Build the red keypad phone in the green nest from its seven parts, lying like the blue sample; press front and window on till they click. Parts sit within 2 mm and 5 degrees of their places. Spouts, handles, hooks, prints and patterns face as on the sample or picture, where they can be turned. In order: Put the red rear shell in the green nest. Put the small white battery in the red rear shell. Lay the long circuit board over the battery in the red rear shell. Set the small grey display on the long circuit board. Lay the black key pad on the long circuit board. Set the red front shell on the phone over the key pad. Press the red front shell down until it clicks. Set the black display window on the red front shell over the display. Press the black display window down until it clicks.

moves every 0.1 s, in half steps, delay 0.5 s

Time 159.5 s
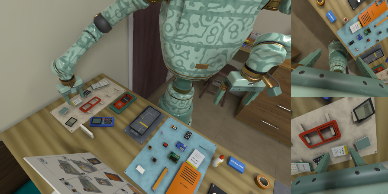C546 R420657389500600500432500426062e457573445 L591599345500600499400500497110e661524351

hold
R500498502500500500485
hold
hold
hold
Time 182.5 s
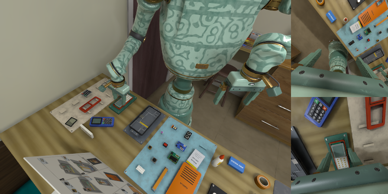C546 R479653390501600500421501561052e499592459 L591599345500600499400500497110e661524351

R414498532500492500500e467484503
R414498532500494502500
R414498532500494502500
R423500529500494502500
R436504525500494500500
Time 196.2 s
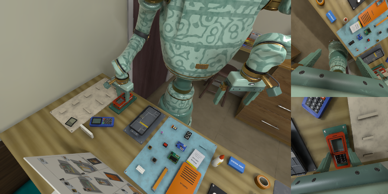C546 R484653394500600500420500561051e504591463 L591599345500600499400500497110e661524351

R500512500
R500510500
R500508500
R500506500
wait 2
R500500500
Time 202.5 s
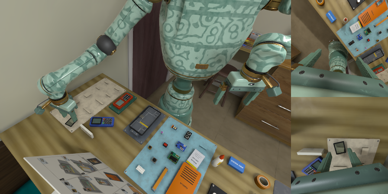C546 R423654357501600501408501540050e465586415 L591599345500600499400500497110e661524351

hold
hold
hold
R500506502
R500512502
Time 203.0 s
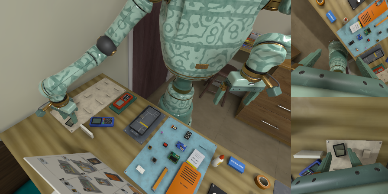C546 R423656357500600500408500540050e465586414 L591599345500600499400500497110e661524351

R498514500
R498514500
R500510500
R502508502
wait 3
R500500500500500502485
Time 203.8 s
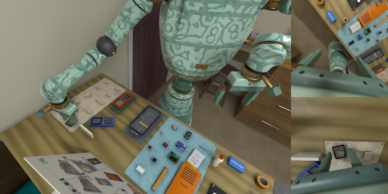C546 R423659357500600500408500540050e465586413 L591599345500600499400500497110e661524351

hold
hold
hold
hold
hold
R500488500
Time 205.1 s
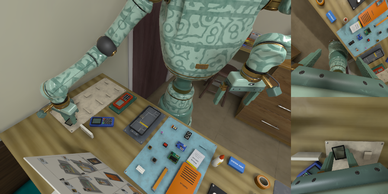C546 R423658357499600500408499540037e465587414 L591599345500600499400500497110e661524351

R586500549500510500500
R586500549502510498500
R586502547502512498500
R586502547500512498500e560510556
R586502547500510498500e565506554
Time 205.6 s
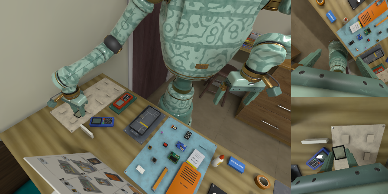C546 R436650364500600500411500545037e471591428 L591599345500600499400500497110e661524351

R584500547500510500500
R576502544500510500500
R565504536502508498500
R549510526502506498500
R532514517
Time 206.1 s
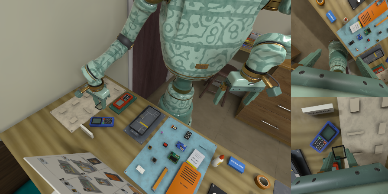C546 R459650377500600500416500554037e485594445 L591599345500600499400500497110e661524351

R515516510
R506514503
R500508500
R500502500
hold
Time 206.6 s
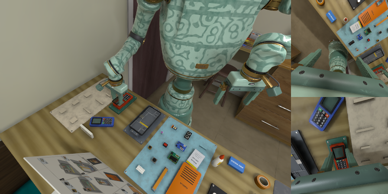C546 R478651388500600500420500560037e499593457 L591599345500600499400500497110e661524351

hold
hold
hold
hold
R500504500
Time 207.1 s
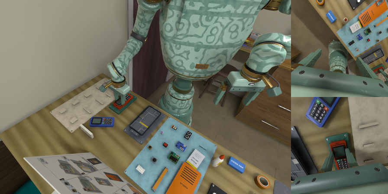C546 R480654389500600500420500560037e501593458 L591599345500600499400500497110e661524351

R498508500
R498510500
R500510500
hold
R500504500
hold
R500502500
hold
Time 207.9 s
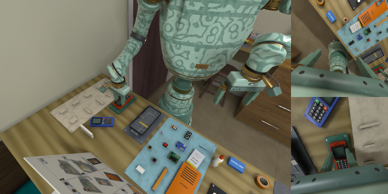C546 R480656389500600500420500560037e501593458 L591599345500600499400500497110e661524351

hold
R500500500
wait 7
R500500500500500500505
hold
hold
hold
R500498500
R500494500
R500490500
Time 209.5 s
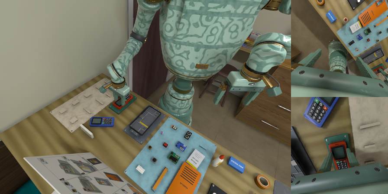C546 R480656389500600500420500560042e500593458 L591599345500600499400500497110e661524351

hold
hold
R500498502500502500484
hold
hold
hold
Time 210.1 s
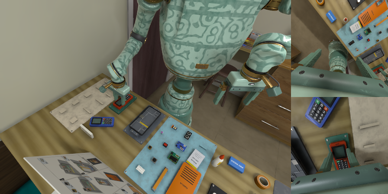C546 R480655389500600500420500560042e501593458 L591599345500600499400500497110e661524351

hold
hold
hold
R500504500
R500508500
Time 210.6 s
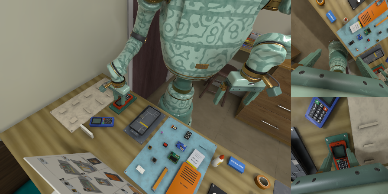C546 R480654389500600500421500561041e501593458 L591599345500600499400500497110e661524351

R500510500
R500512500
R500518500
R500522500
R500524500
hold
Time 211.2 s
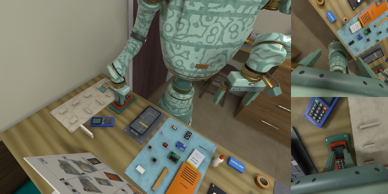C546 R480655389500600500421500561026e501593458 L591599345500600499400500497110e661524351

R502518502
R502510502
R500502502
R500494502500500500500
R500490500
R502492500
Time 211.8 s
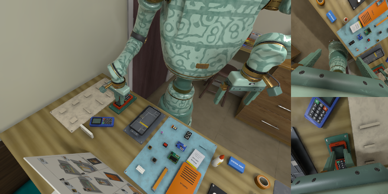C546 R480656389500600500421500561026e500593457 L592599345500600499400500497110e661524351

hold
hold
R500500500
R500506500
R500514500
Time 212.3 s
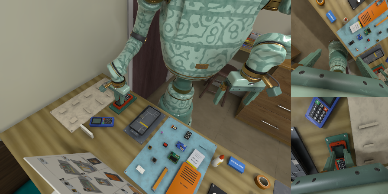C546 R480654389500600500421500561026e501593458 L591599345500600499400500497110e661524351

R500518500
R500520500
R500528500
R500532502
R500532502
hold
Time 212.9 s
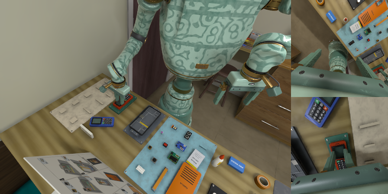C546 R480655389500600500421500561026e501593458 L591599345500600499400500497110e661524351

R500522502
R498510502
R500498500
R500488500
R500488500
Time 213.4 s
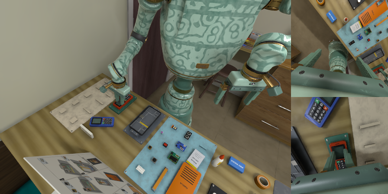C546 R480656389499600499420500561026e501593458 L592599345500600499400499497110e661524351

R500494502
hold
hold
R500488500500500500540
R500474500500500500540
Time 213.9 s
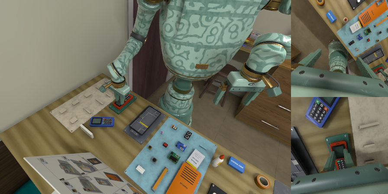C546 R480654389500600500421500561026e501593458 L591599345500600499400500497110e661524351

R500458500500500500540
R500444500500500500514
R500430500
R500420500
R500426500
R498440500500498500500e462492498
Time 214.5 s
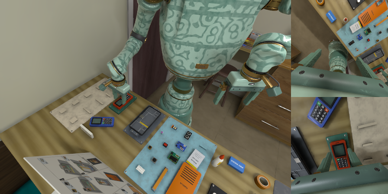C546 R480651389500600500421500561066e501593458 L591599345500600499400500497110e661524351

R498458500e451486503
R500474500e457484504
R502488500e475490502
hold
hold
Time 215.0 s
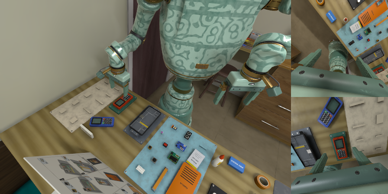C546 R480633389500600500421500561080e498593457 L591599345500600499400500497110e661524351

hold
hold
hold
hold
hold
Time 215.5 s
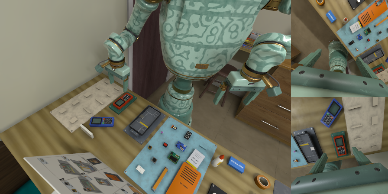C546 R480627389500600500420500560080e490590458 L591599345500600499400500497110e661524351

hold
hold
hold
hold
hold
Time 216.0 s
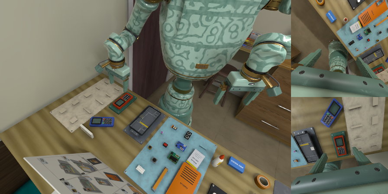C546 R480627389500600500420500560080e490590458 L591599345500600499400500497110e661524351

hold
hold
hold
hold
hold
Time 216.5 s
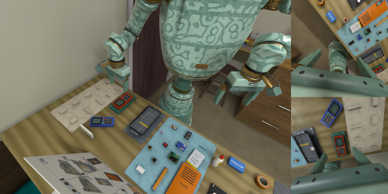C546 R480627389500600500420500560080e490590458 L591599345500600499400500497110e661524351

done
